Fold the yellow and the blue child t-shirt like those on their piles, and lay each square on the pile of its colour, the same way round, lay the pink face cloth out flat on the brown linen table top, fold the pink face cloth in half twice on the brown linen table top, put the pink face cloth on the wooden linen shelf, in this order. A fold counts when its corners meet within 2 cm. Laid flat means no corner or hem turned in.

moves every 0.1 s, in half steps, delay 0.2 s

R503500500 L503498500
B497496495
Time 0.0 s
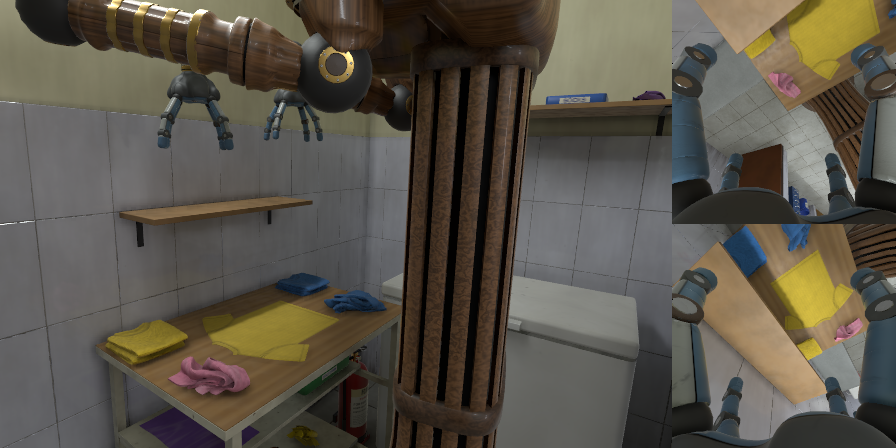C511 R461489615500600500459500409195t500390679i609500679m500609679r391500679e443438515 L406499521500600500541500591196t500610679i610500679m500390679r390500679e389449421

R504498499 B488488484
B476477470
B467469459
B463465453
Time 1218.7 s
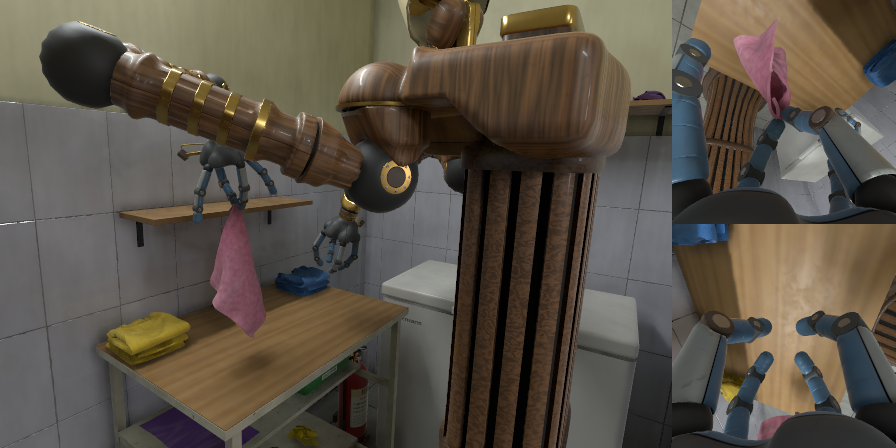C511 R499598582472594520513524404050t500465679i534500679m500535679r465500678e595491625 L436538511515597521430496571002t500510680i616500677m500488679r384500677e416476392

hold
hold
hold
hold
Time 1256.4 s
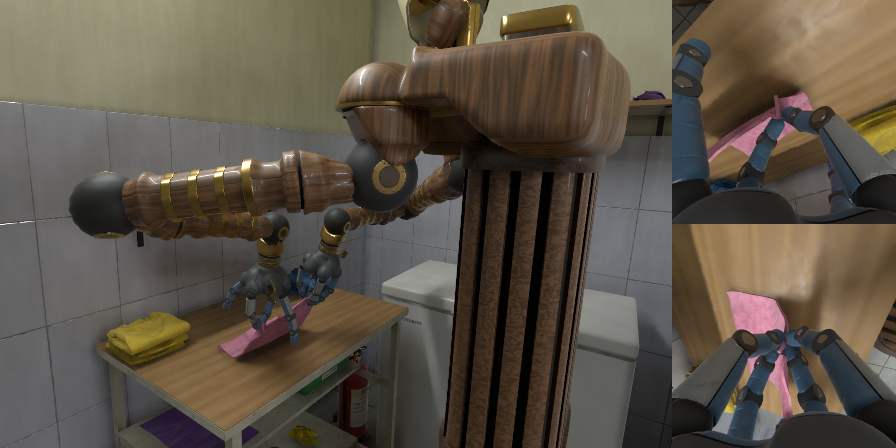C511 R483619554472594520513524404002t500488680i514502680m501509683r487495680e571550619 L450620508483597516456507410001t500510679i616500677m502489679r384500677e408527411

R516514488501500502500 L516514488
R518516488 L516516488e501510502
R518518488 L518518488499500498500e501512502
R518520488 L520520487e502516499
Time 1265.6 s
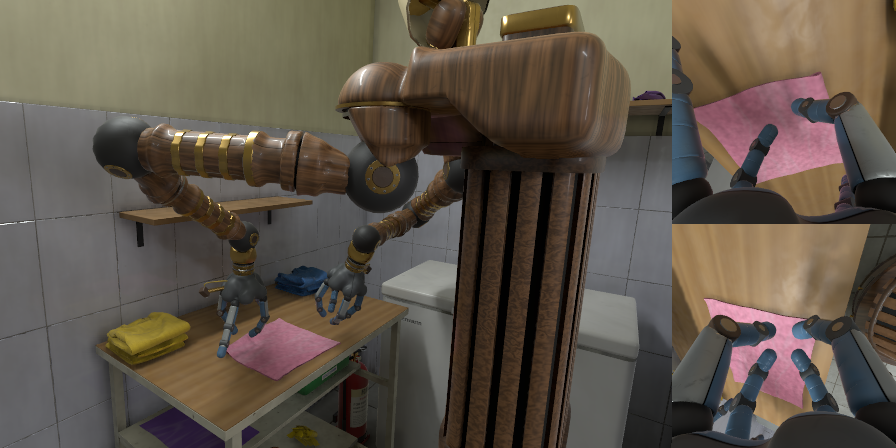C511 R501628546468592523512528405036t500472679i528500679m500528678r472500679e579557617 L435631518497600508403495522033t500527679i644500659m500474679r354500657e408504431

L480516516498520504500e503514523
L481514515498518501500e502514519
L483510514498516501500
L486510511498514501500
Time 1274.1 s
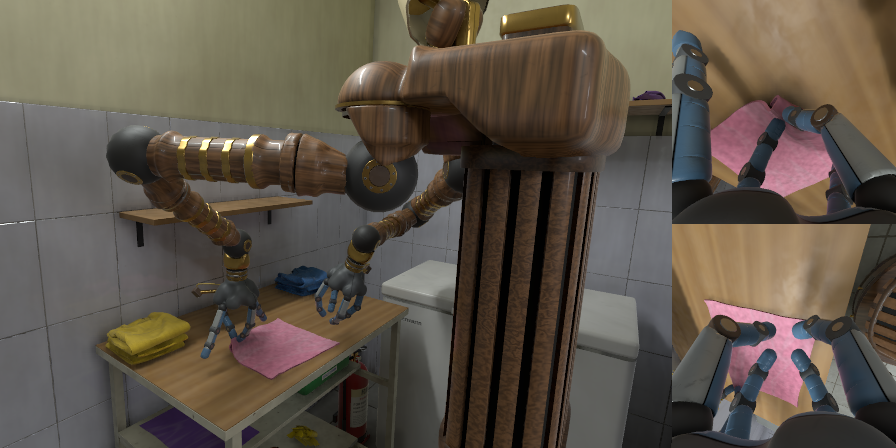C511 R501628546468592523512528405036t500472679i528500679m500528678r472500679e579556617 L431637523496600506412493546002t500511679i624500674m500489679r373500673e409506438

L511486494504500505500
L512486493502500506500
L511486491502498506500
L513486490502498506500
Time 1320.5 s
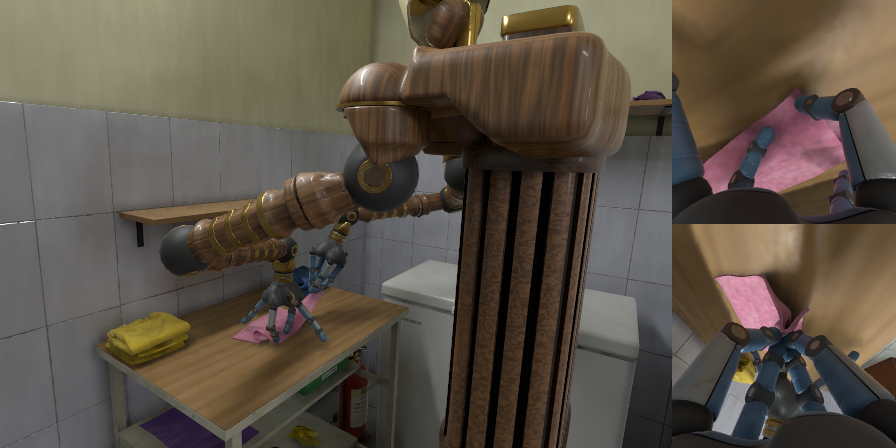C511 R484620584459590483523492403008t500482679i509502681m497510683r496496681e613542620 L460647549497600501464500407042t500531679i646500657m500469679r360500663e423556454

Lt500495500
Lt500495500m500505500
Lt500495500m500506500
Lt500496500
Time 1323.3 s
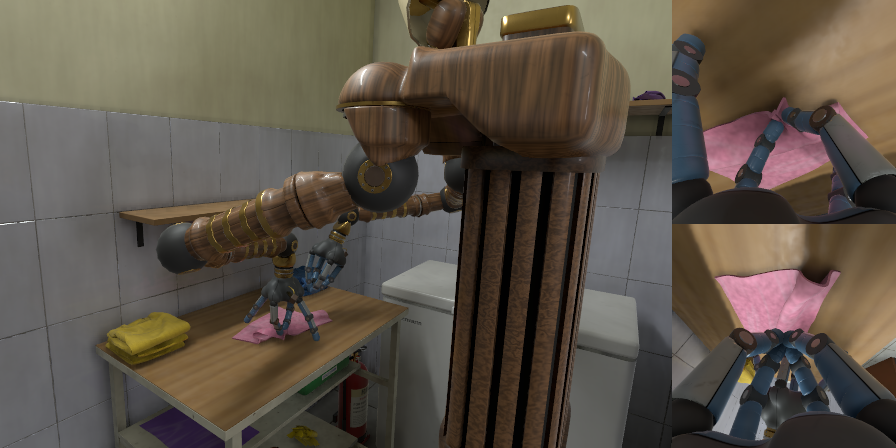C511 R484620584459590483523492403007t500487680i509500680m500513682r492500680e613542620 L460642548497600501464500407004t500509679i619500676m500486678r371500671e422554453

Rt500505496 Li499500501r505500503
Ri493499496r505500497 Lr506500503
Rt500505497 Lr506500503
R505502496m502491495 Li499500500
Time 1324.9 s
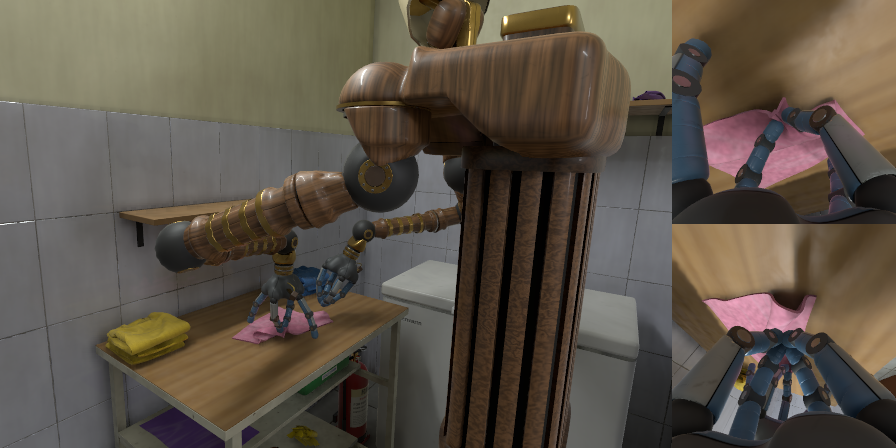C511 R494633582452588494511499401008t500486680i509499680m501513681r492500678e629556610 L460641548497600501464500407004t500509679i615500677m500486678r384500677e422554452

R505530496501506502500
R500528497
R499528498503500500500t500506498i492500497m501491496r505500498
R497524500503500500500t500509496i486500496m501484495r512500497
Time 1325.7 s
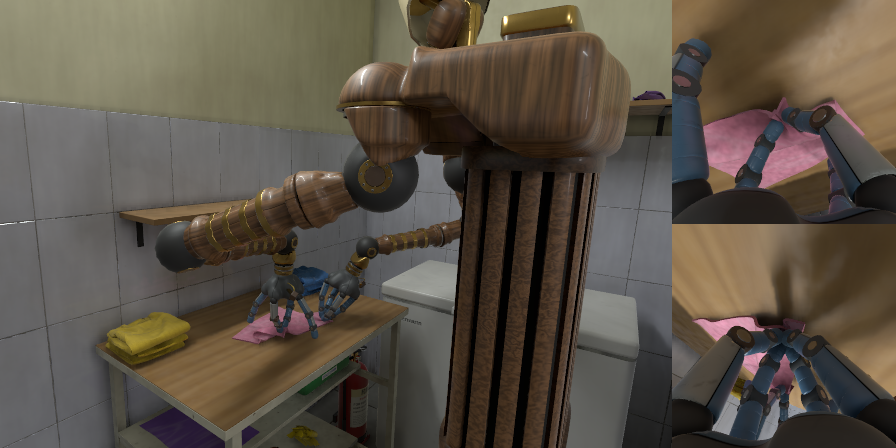C511 R495645582450586497506501400006t500485680i508498682m501511683r493499681e630564606 L460641548497600501464500407004t500509679i615500677m500486678r384500677e422554452

hold
Rm500479489r517501491
Rt500513493
R502506499t500514493i482501491m500478489r518501491
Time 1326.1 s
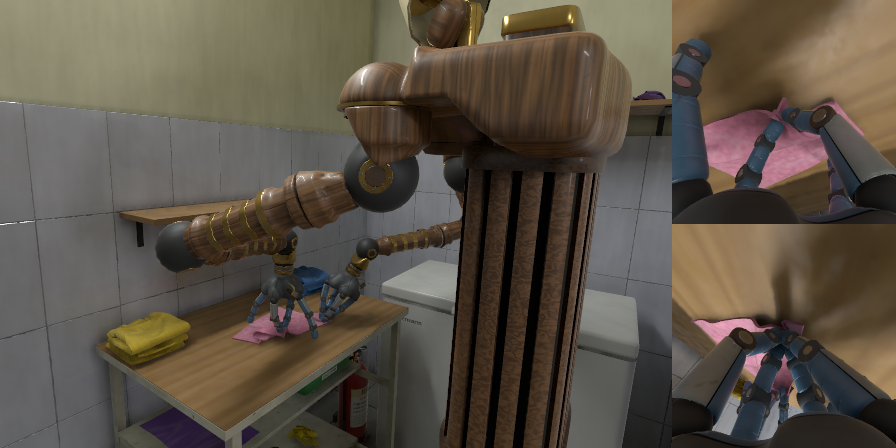C511 R495645582450586498506501400006t500486681i507499682m500511684r493499682e630564606 L460641548497600501464500407004t500509679i615500677m500486678r384500677e422554453

R502504499
hold
Rr518501490
R503502500
hold
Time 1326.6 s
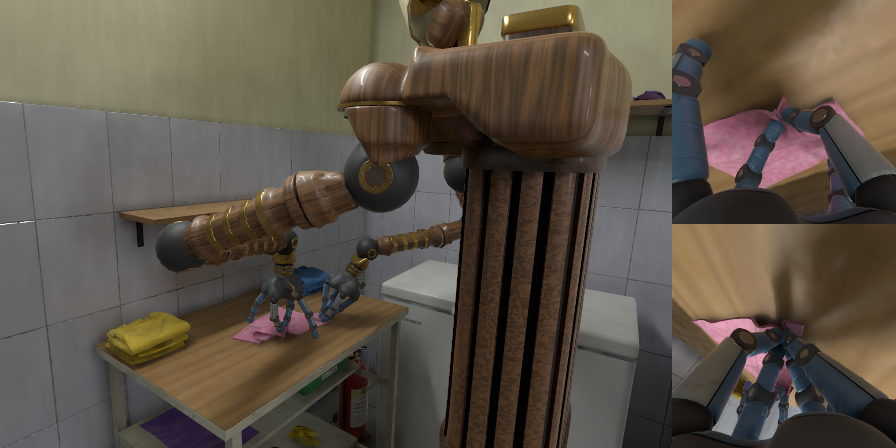C511 R495645582450586498506501400006t500486681i507499683m500512684r493499683e630564606 L460641548497600501464500407004t500509679i615500677m500486678r384500677e422554453

hold
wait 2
R503502498 L504494499
R505502496 L508488501
R506502495 L508486501501502502500
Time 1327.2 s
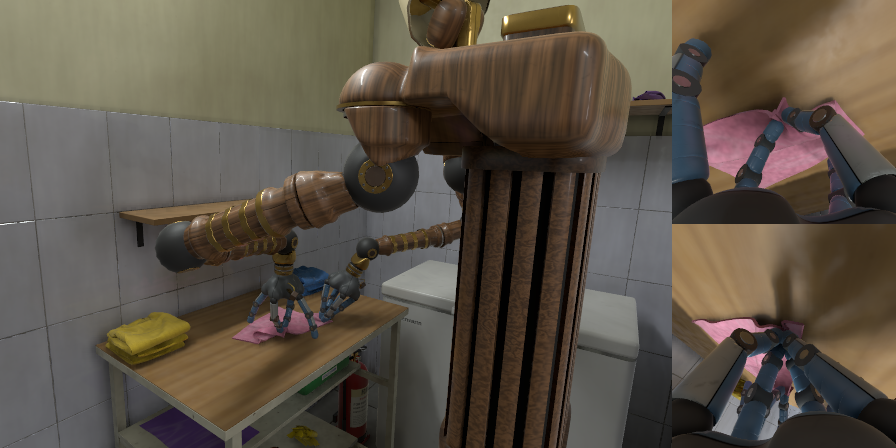C511 R495645582450586498506501400006t500486681i507499683m500511684r492499683e630564606 L461641548497600501464500407004t500509679i615500677m500486678r384500677e422554453

R508502494 L508486497
R508502494 L506484495501502502500
R508502494 L508482497
R509502493 L510482497500502500500
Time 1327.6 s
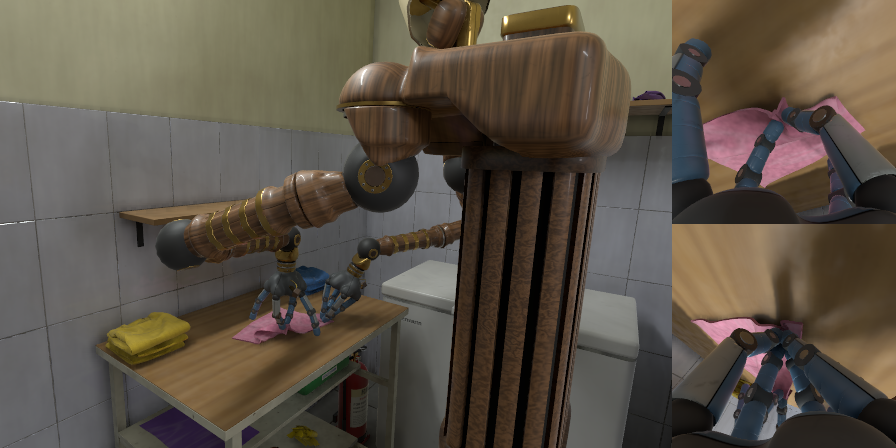C511 R496645582449586498506501400006t500486681i507498683m500511684r492499683e632564605 L462638548496600502462500407004t500509678i615500677m500486678r384500677e421553453

R508502491 L510482497498504501500e497486510
R508502491 L512482496500504503500e497484510
R508502491 L513482494
R511502491 L514484492501502502500
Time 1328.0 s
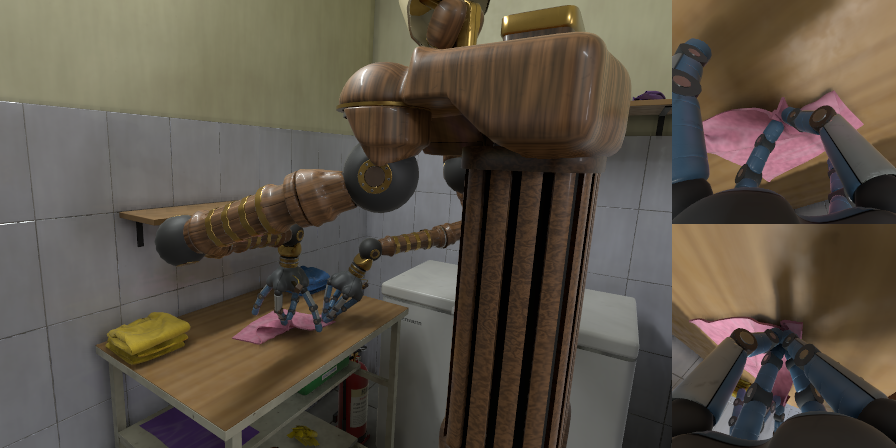C511 R498645581450586498506501400006t500486681i507498683m500511684r492499683e633564604 L465634548495600502460500408004t500509678i615500677m500486678r384500677e421550455

R511502491 L516486488
R509502493 L517488486501504502500
R508502491 L518488488
R510502490 L521488488500502500500
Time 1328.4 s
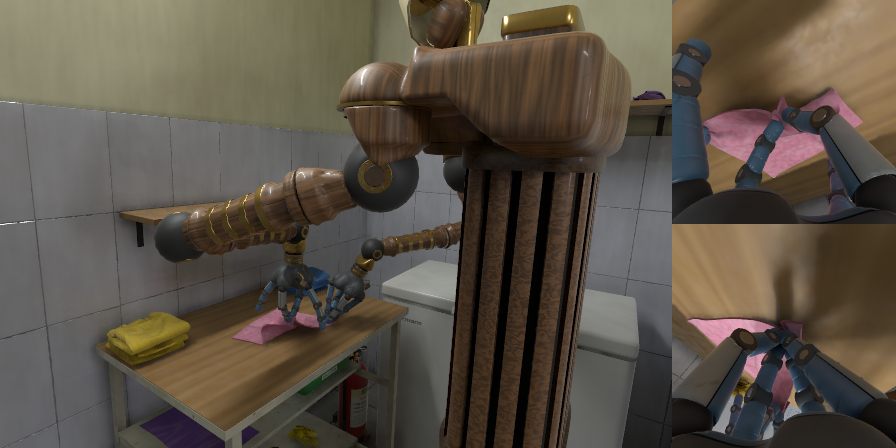C511 R499645580449586498506501400006t500486681i507498683m500511684r492499683e634564604 L468631546494600503459500409004t500509678i615500677m500486678r384500677e420549454

R513502490 L521490488501504502500
R511502491 L518498484
R510502490 L517506479501502502500
R510502490 L517510479501504502500
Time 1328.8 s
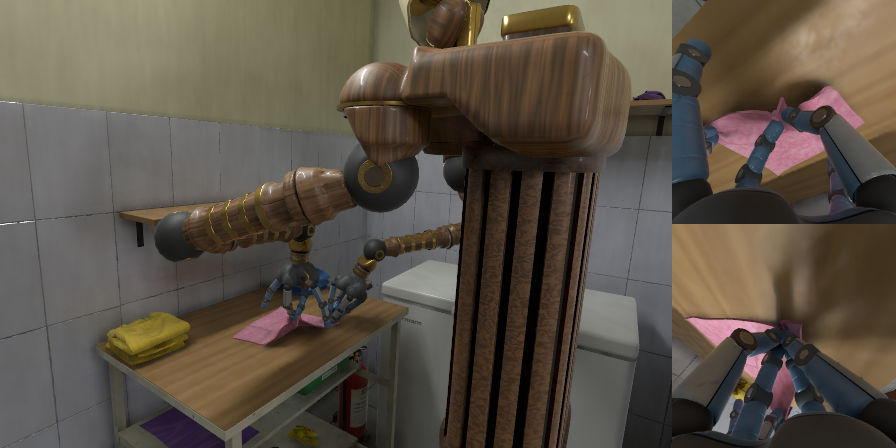C511 R501645578449586498506501400006t500486681i507498683m500511684r492499683e636564603 L472629544493600504456500410004t500509678i615500677m500486678r384500677e420549454

R511502491 L516510482e500500500
R511502491 L516510482500502503500
R511502491 L517512479500504503500
R511502491 L518512481
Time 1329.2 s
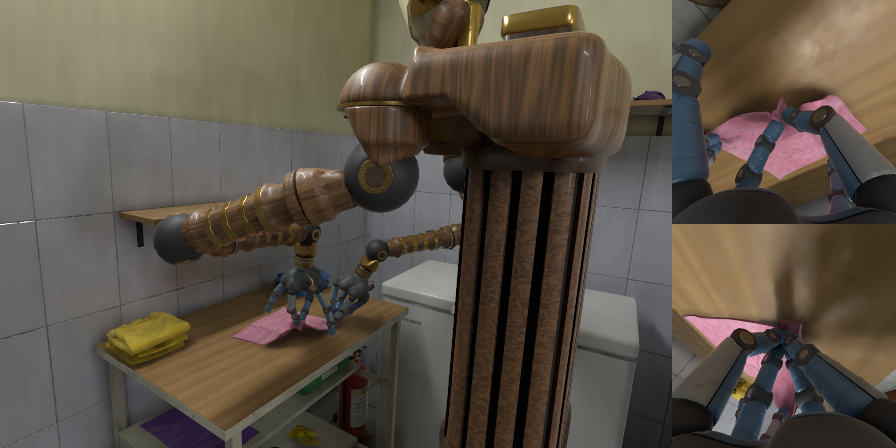C511 R503645577449586498506501400006t500486681i507498683m500511684r492499683e638564602 L476632540491599505455500411004t500509678i615500677m500486678r384500677e420550454

R513502490 L516512482501502502500
R513502490 L514512482501504502500
R511502491 L512514483501504502500
R509502493 L513516484
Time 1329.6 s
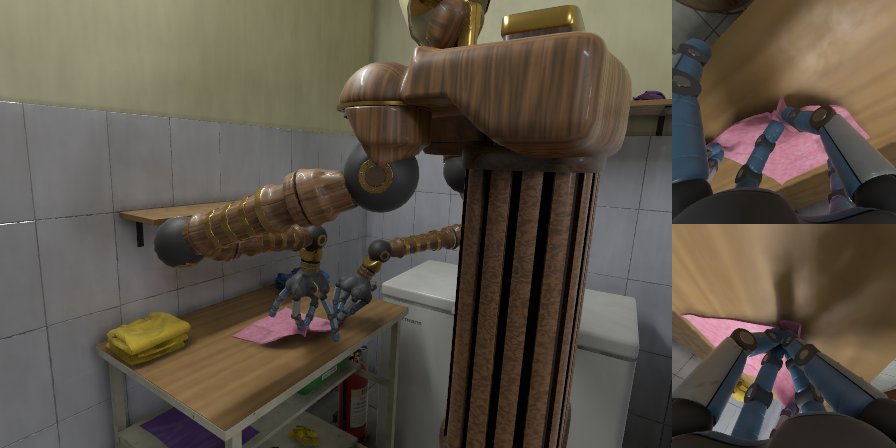C511 R505645575450586498506501400006t500486681i507498683m500511684r492499683e640564601 L479635536490599506452500412004t500509678i615500677m500486678r384500677e421552452

R509502493 L513516484501502502500
R511502491 L513516484501504502500
R510502490 L512514486
R508502491 L513514487501502502500
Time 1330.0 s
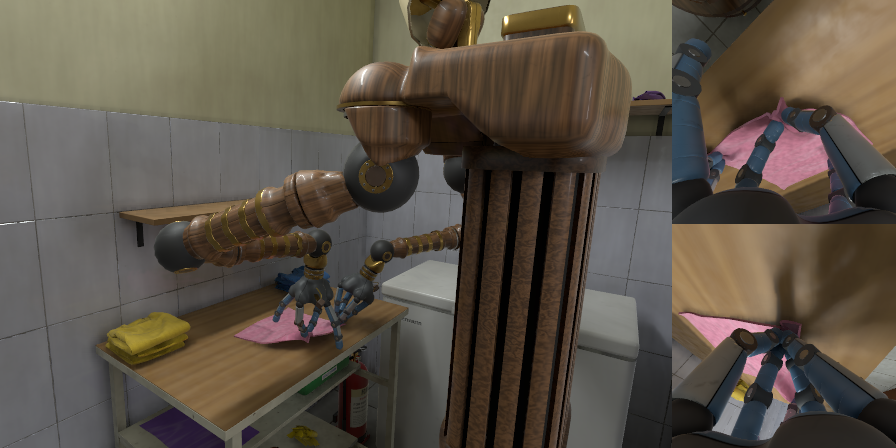C511 R507645574449586498506501400006t500486681i507498683m500511684r492499683e642563600 L482639533489599507450500413004t500509678i615500677m500486678r384500677e421554452

R508502491e505506493 L513514487501502502500
R509502493 L513514487501504502500
R509502493 L511512489
R509502493 L511512491501502502500
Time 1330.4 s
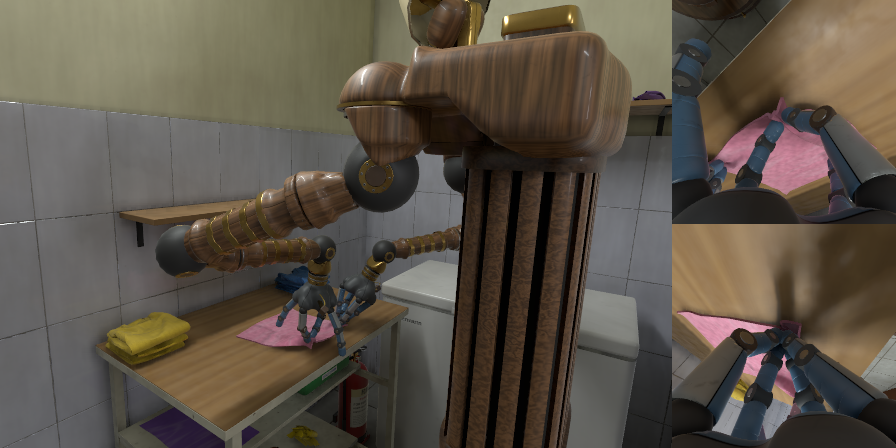C511 R508645573450586498506501400006t500486681i507498683m500511684r492499683e643564599 L484642531488599507448500414004t500509678i615500677m500486678r384500677e422556451

R508502494 L511512491
R508502494 L510510490500502500500
R507502492 L508508491
R505502493 L507508492501502502500
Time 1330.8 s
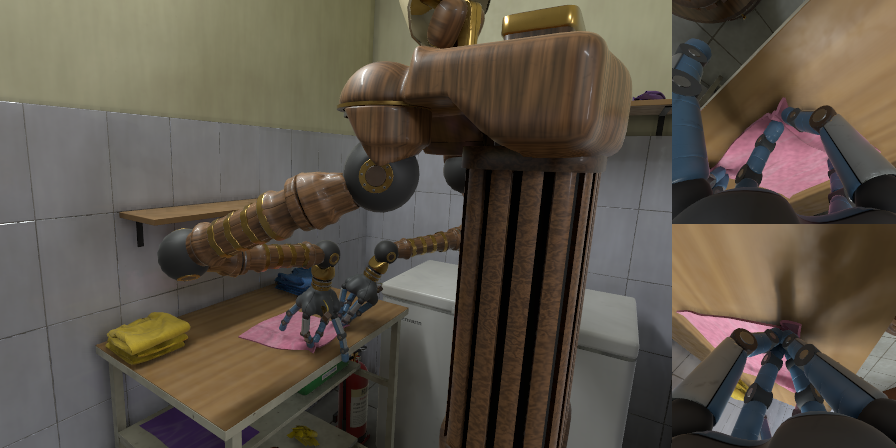C511 R510645572450586498506501400006t500486681i507498683m500511684r492499683e645564598 L487645529488599508447500415004t500509678i615500677m500486678r384500677e423558451

R506502495 L507508492
hold
hold
R502502496
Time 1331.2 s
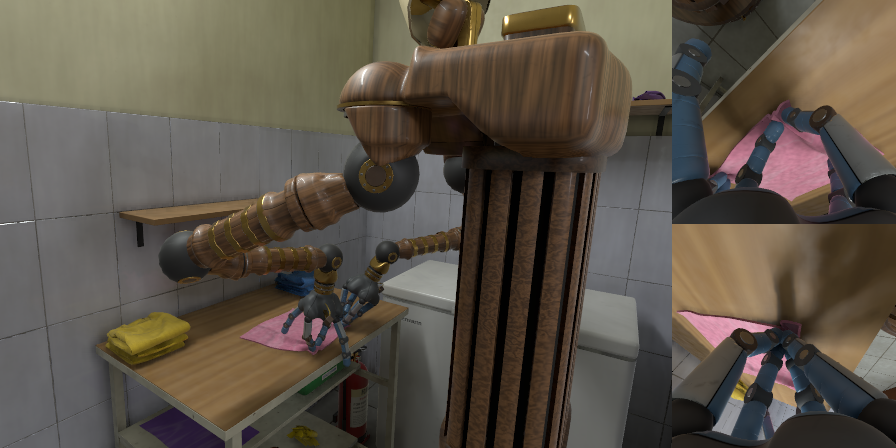C511 R511645571450586498506501400006t500486681i507498683m500511684r492499683e645564598 L488647529487599508446500416004t500509678i615500677m499486678r384500677e424559451

hold
hold
L500500497
L500502497
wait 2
L502502499
Le501494507
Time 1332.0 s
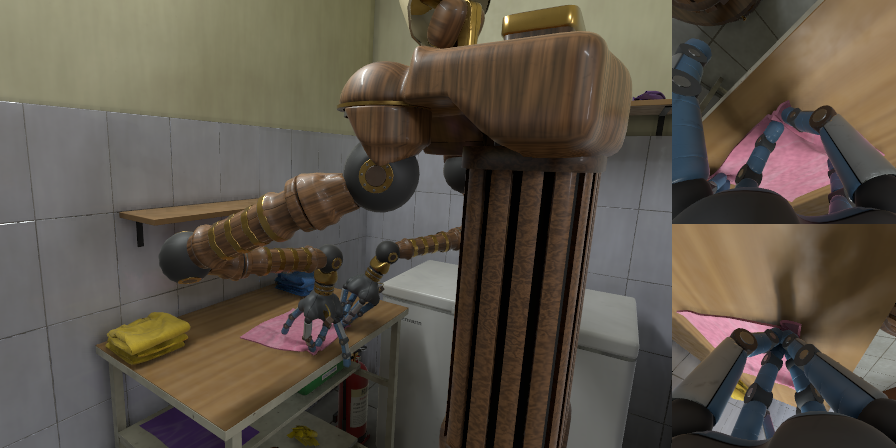C511 R511645571450586498506501400006t500486681i507498683m500511684r492499683e645564598 L488647528487599508446500416004t500509678i615500677m499486678r384500677e424559451

hold
hold
hold
L498500494m501510495
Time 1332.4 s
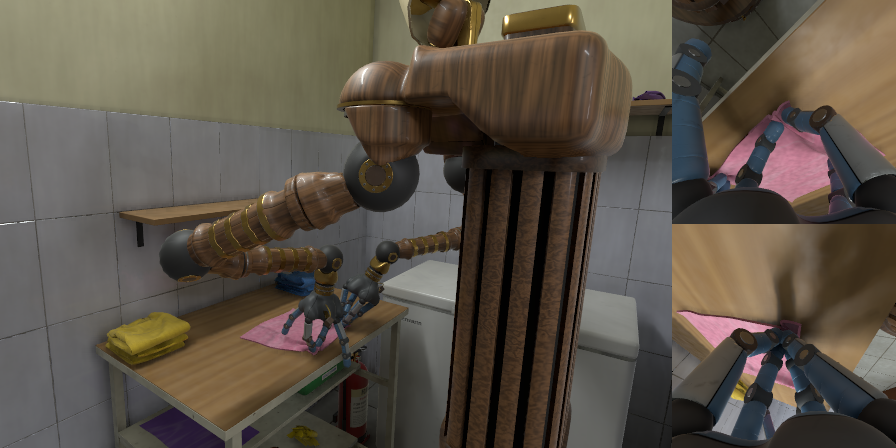C511 R511645571450586498506501400006t500486681i507498683m500511684r492499683e645564598 L488647529487599508446500416004t500509678i615500677m499486678r384500677e424559452

L497500492t500500498i508500496m501503497r492500496
L497500492t500515500i520500489m501490500r483500491
L497500492t500521501i520500489m501481501r477500487
L497500492t500520500i521500486m500479502r480500487
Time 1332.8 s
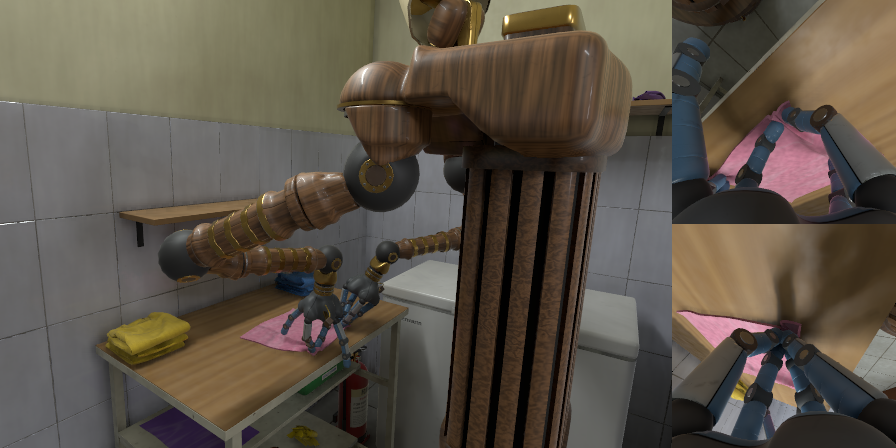C511 R511645571450586498506501400006t500486681i507498683m500511684r492499683e645564598 L487647528487599509446500416008t500512678i623500673m500485677r378500674e423559451

L497498492t500520500i515500489m500485502r485500489
L497498492t500515500m500491501r491500492
L497500492t500511501m500494501
L498500494m500498500
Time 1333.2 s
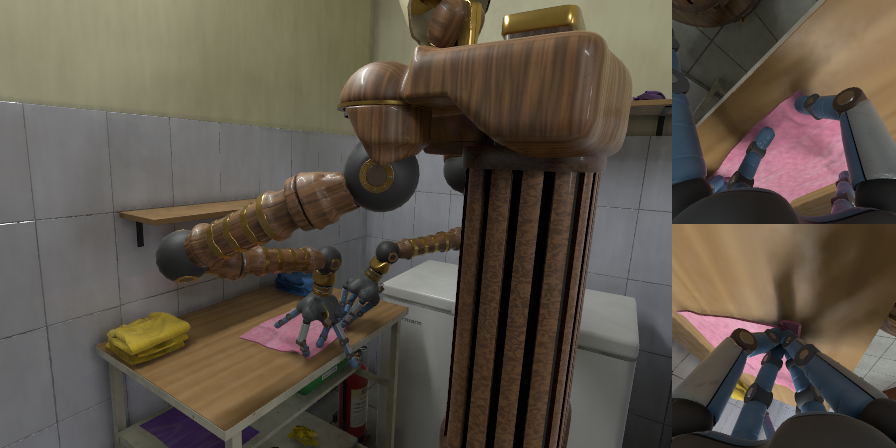C511 R511645571450586498506501400006t500486681i507498683m500511684r492499683e645564598 L487647527487599508446500416052t500538678i645500659m500466678r356500660e423558449

L498500494t500495499i500499500m500506498r498500498
L497500492t500489498i496500503m500511497r502500501
L497498492t500488497i492500507m500513496r506500505
L497498492i490500508r507500506
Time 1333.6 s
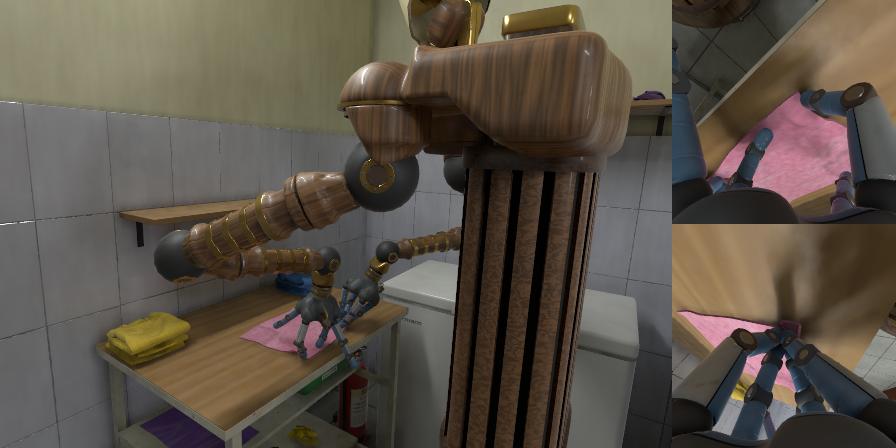C511 R511645571450586498506501400006t500486681i507498683m500511684r492499683e645564598 L486647526487599509446500416049t500537678i643500660m500469677r359500662e422558448

L497500492t500496499i493500505m500506498r506500504
L497500492t500499500i494500504m500501500r505500503
L498498491t500501502m500497502r503500502
Lt500502502i497500502m500496503r504500502
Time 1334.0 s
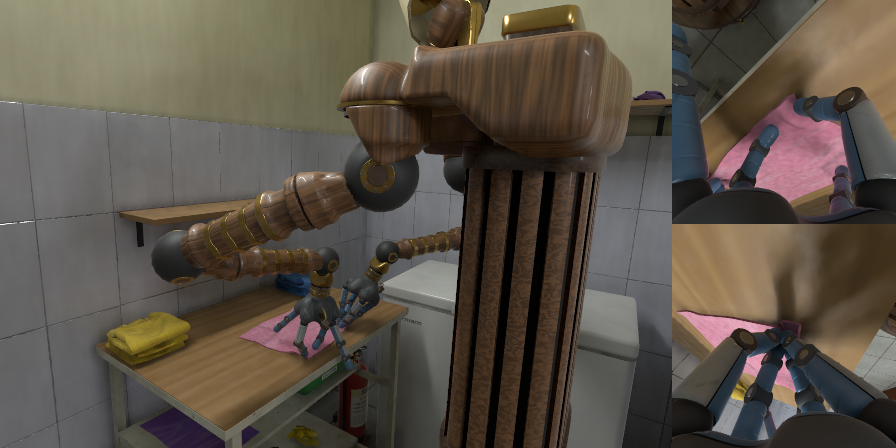C511 R511645571450586498506501400006t500486681i507498683m500511684r492499683e645564598 L485647524487599509446500416032t500529676i632500669m500478674r369500669e422558447

L500500497t500502502i499500500m500496503r502500501
Li501500499r499500499
Li504500497r495500497
Li506500496r493500495
Li507500495m500499501r493500495
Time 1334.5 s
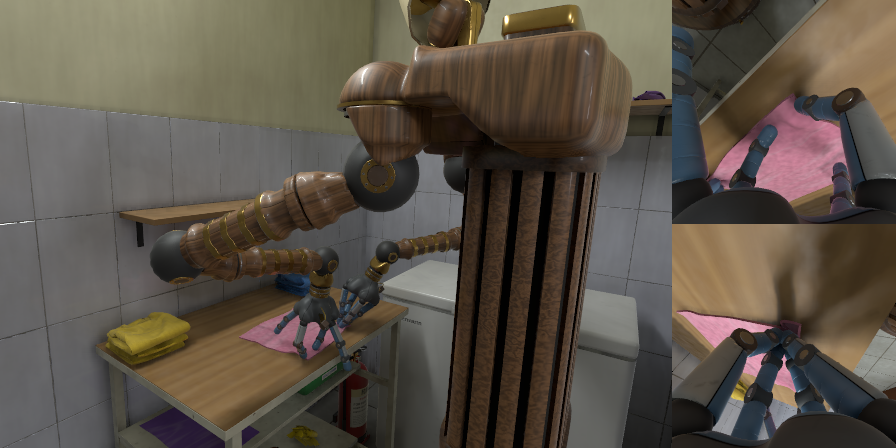C511 R511645571450586498506501400006t500486681i507498683m500511684r492499683e645564598 L485647524487599508446500416039t500531678i630500670m500473677r370500670e421558446

R502500496 L500496497i506500495m500498501r493500495
R502494496 L500488497i506500496r494500496
R502484499 L500478497i505500496r495500496
R502474499 L500472497t500502501i508500494m500494501r493500494
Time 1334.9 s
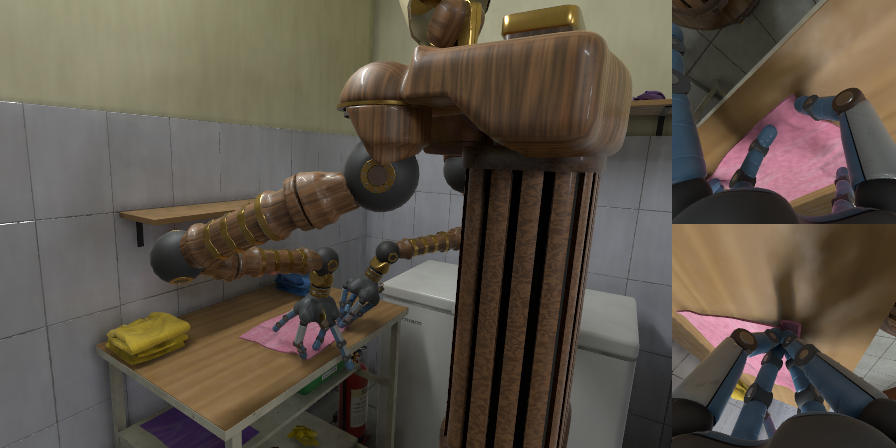C511 R511645571450586498506501400006t500486681i507498683m500511684r492499683e645563598 L485647524487599508446500416040t500532678i637500664m500473678r362500664e421557446

R502466499 L502470499t500503501m500493501
R502462499 L502472499r495500496
R502460499e500484510 L500474497m500497500
R501464502 L500472497r499500499
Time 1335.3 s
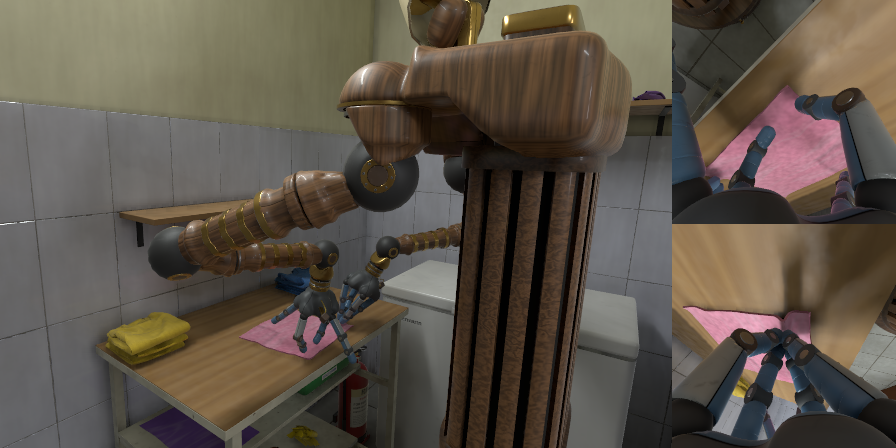C511 R511639572450586498506501400006t500486681i507499683m500511684r492499683e645559600 L485641524487599509446500416047t500534679i645500658m500467679r355500659e420555447

R503470500i483501490m500479488r517501490 L500472497
R503478500i485501488m500481486r515501488 L500472497e495478509
R500484500t500508496i493501493m500489492r507501493 L500474497e496482508
R500490497t500507496m499490492 L502484499
